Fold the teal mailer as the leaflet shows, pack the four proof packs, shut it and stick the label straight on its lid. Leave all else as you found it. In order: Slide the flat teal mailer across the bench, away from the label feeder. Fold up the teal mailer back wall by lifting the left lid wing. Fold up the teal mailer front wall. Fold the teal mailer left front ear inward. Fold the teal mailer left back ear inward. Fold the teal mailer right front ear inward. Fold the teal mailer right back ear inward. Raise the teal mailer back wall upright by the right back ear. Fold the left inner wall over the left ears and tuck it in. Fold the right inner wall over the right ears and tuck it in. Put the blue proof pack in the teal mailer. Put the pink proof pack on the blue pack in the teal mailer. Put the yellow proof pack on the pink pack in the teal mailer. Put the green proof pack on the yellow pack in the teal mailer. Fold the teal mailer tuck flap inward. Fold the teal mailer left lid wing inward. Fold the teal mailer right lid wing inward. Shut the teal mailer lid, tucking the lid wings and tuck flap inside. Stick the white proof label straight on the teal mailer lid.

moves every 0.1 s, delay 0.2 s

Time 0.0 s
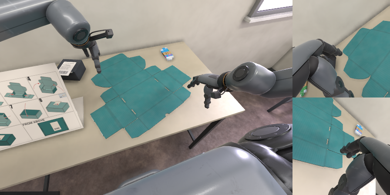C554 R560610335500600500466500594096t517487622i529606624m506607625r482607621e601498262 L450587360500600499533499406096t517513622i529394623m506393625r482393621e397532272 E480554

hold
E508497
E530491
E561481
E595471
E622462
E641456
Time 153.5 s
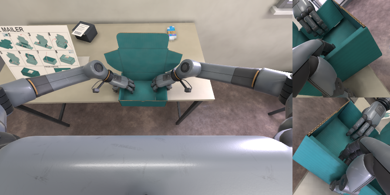C565 R525662339501600509400500501046t517515624i526577624m506577625r485573621e608575290 L470668337500600504400500500078t517501624i528407624m506405624r483406621e394580282 E500565

Rt499517498i499492499m500496499r500498500 L499509498503501505500t500496500i500504500m500504500r500504500
R500503502500501499500t499519497i499491499m500496499 L499505497508501505500m500505500
R500503502500501498500t500520497i499491499m500495500r500498500 L499501497511500504500t500496500r500504500
R498502502500500497500t501519497i499491499m500495500r500497499 L498497497512500503500t500496500i499505500m500505500r500504500
R498504500t501517496i499490498m500495499 L498497499509501502500t500496500i500505500m500505500r500504500
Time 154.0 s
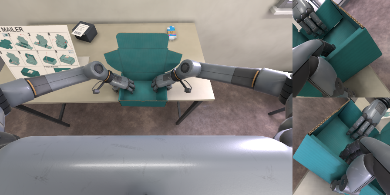C566 R525663338501600509400501502039t517519623i526574624m506574624r485571621e608574289 L470667336499600509400499501074t517498624i528408625m506408625r483409621e393579281 E500565

R500505500t501514497i499488498m500494499r500498500 Lt500501500i500505500m500505500r500504500
R503507499t502515497i499487497m500494499r500498500 L499500503503500500500i500505500m500505500r500505500
R505508499t502516496i499487497m500494499 L497500508506500499500i500505500m500505500r500505500
R506509499t503518495i499486496m500493498r500497500 L495500508506500499500i500505500m500505500r500505500
R506510499t503518495i499485496m500493498 Li500505500m500505500r500505500
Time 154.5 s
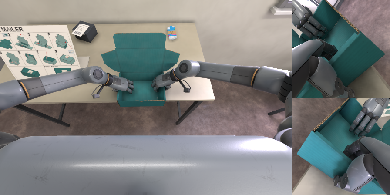C566 R525663339504600509400504502024t516529622i526569624m506569624r485569621e607574290 L470666336497597522400497501064t517496624i527416625m506415625r484414621e390576278 E500565

R507510499t503519494i499484496 Lt500501500i500505500m500505500r500505500
R509510499t504521493i499486497r500497499 Li500505500m500505500r500505500
R511510499 Li500505500m500505500r500505500
R513510499t504522492i499485496m500492498r500496499 L502501501i500505500m500505500r500505500
R513510499 Li500505500m500505500r500505500
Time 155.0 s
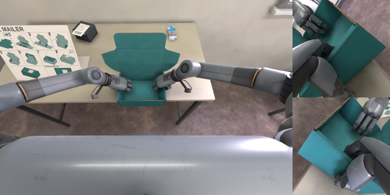C565 R526663339503599510400503501022t516531622i526569624m506569624r486568621e608574290 L468666339498596527400498501058t517497624i526423625m506423625r485422621e390577277 E500565

R513510499t504523491i499483495 Lt500501500i500505500m500505500r500506500
Li500505500m500505500r501506500
Rt504525491i499482495m500490498 Li500505500m500505500r501506500
Li500505500m500505500r501506500
Rt504526489i498481494m500490497 Li500505500m500505500r501506500
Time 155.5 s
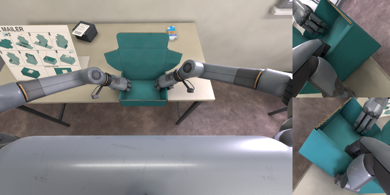C565 R529663339503600510400503501021t516532621i526569624m506569624r486568621e610574288 L469666338498596527400498501051t516498624i526431625m506431625r485431621e390577277 E500565

Lt500501500i499505500m500505500r501506500
Rt504526489r500496499 Li499505500m500505500r501506500
Rt505527488i498481494m500490497r500496499 Li499506500m500505500r501506500
Lt500501500i499506500m500505500r501506500
R502508499t505527488i499482494m500491498r500497500 Li499506500m500505500r501506499
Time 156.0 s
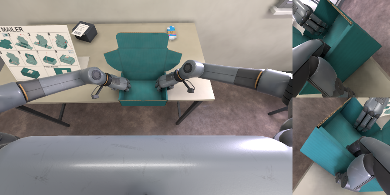C566 R530664339503599510400503501013t516536620i525565623m506566623r486565620e609574288 L468666338498596527400498501044t516499624i525439625m506438625r486440621e390577277 E500565

Rt505524488i499483494m500492498r500498500 L498501501i499506500m500506500r500500499
R499506499 Lt501502500i500501500m500506500
Rt506525488m500491497r500497499 Lt501495501i500505498m500502499r500502499
Lt501479500i499513494m500505496r500502499
R502507499 Lt502463497i498520490m500509494r500504498
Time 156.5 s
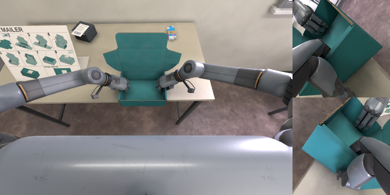C565 R530664339503599509400503502004t516541619i525561623m506561623r486562620e609574288 L468666338498596527400498501039t516500624i524445626m506445626r487444621e389577277 E500565

R504507499 Lt502461494i498522489m500510494r500504498
R506507499 Lt502472493i498520490m500510496r500503499
R507507499 L497500501t503474488i498524489m500514496
R508507499t505523488i498481492m500489495 Lt503474488i498525488m500515495
R508507499 L497501502t503473488r500501500
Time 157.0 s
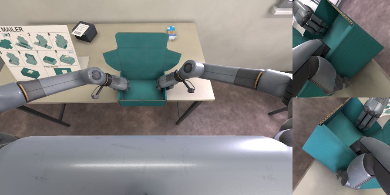C566 R530664339503600509400503501003t516542619i525562623m506562623r486563620e609574288 L469666338498596527400498501004t518471623i524451623m506450622r487449619e390577277 E500565

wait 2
R508507499 Lr500501500
L496502501500500501500
R507507498503500500500t504515493i499485495m500491496
R505506498509500503500t503509497i499489497m500493497r500498499
R504505498513499505500t503505499i499492498m500494498r500498500 L496501501
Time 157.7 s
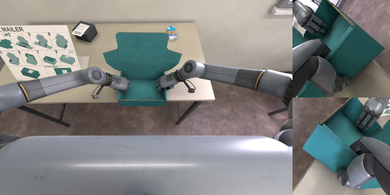C566 R530664339503600509400502501003t516543619i525562623m506563623r486563620e610574287 L470665338499596527400499501003t518472623i523453624m506452624r487450619e390577277 E500565

R501504499515499506500t503502500i500493498r500499500
R501504499517499504500t502501501i500494499m500494498 L495501501
R502504499518500502500t501500500i500496499m500496498
R502504498518501500500t501500500
R502503498518501500500t500499500i500497499
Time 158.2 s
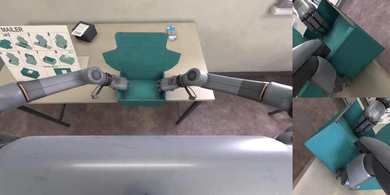C566 R529665339494595532400494499005t517540621i525562624m506562623r486563620e614579278 L469666338499596527400499501003t517473623i523454624m506453624r487450619e389577276 E500565

R503505498514500500500t500501500i500496499m500495498 L497501501
R504508498509500499500i500497500m500496499
R504510499i500498500 Lm500512493r500501500
Rt500504499i500497499m500499500
R504510499i500496499m500498500
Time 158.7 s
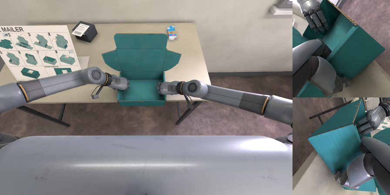C565 R529664339494584554400494499006t517538622i525561624m506561623r486562620e616582271 L469665338499596528400499501003t517473623i523453624m506453624r487450619e390577277 E500565

Rr500501500
hold
R502504500503499500500t501507498i500494498m500496499 L498499501t503478492i499518490m500511493
R500496501501499500500i499493498 L499495501t502483494i499516492m500510494
R498490505501499500500t501507498 L498491502t502487496i499513494m500509495r500499501
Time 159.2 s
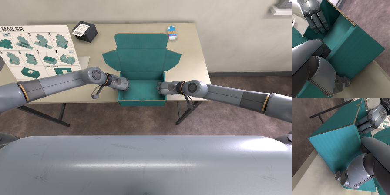C565 R530665340495585553400494500006t517539621i525561624m506562624r486563620e616580273 L469665338499596528400499501003t517473623i523453624m506453624r487451619e390577277 E500565

R497485508502499501500i499492498 L496488504500499500500t502489497i499511495m500507496
R496487514501497501500t501508497m500495498 L495488509500497500500t501490498i499510496m500506497
R494491523501495500500 L493491514500495500500i499508497m500505498
R492495533501494500500i499492498 L491495520500494500500i499506497m500504498
R491498540501493500500t501509497m500495499 L490499525500493500500t501489498
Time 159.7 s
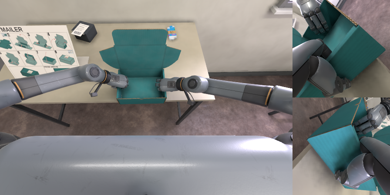C566 R528660343494585552400495497005t517540622i525561624m506562624r486564620e616577276 L468660340498596528400498499004t518476623i523455623m506455623r487450620e388574277 E500565

R490500543500493500500i499492497 L489500527500493500500
R490500543501493500500 L489500527500492500500t501490498i500505498
R490500540501493500500 L491501525500492500500
R491502535501494500500 L492504522500493500500
R493506527501495500500 L494507516500495500500t501489498
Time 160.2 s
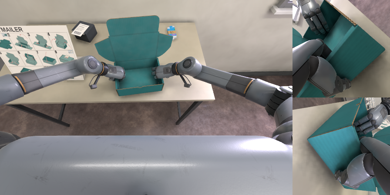C566 R522659363487585551401495485005t517539622i525560624m506561625r486564620e604586284 L463659352495596527401499487005t518476623i523454623m506455623r487450620e390575279 E500565

R496510517500497500500 L496510510
R498510509 L498511505501499500500
R500509503 L499510501m500505497
R501507500501500500500 L500507499
hold
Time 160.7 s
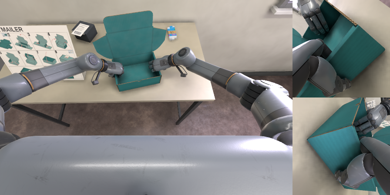C566 R519663375483585550403494477005t517539622i525560624m506561625r486564620e591590291 L461664360493596526402499479005t518476623i523455623m506455623r487450620e394578282 E500565

hold
Lt500490498
Rt501505498i500497499m500498499 Lt500495499i500503499m500502499
Rt500499500i500501500m500501500 Lt500501500i500499500m500499500
Rr500501500 Lr500499500
